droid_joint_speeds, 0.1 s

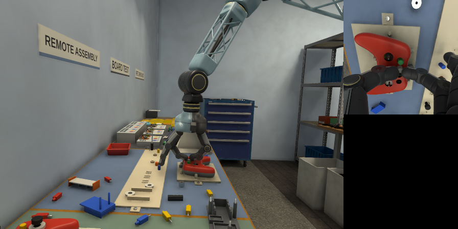R joints 69 56 34 112 -62 31 26, 506 -400 851, 2 -1 -100, 95 -30 2, 3, tips 0 -15 158, 30 94 176, 0 12 160, -30 94 176. Torso joints 615. Camera 775 347 1103, -26 -96 -11, -97 26 3

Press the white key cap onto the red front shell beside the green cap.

[0.04, -0.07, 0.05, 0.04, 0.06, 0.03, -0.04, 0.96, 0.000, -0.013, -0.007, 0.000, 0.000, 0.000, 0.000, 0.010, -0.001, 0.000, 0.000, 0.000, 0.001]
